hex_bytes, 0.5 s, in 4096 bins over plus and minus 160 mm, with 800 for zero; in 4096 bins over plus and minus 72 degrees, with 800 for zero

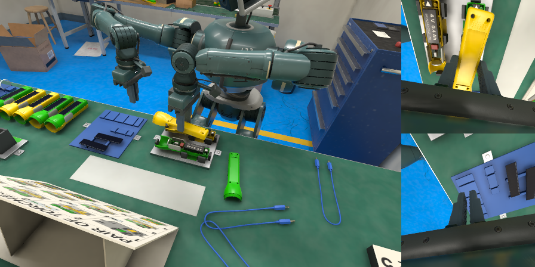R -207 442 652, 0 100 0, -42 0 -91, 7. L -24 438 523, -1 100 -1, -42 -1 -91, 35. Base. Camera 571, 4 67 74, 100 -6 0

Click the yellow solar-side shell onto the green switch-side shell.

800800800800800800EBD800800800800800800B558725968D4
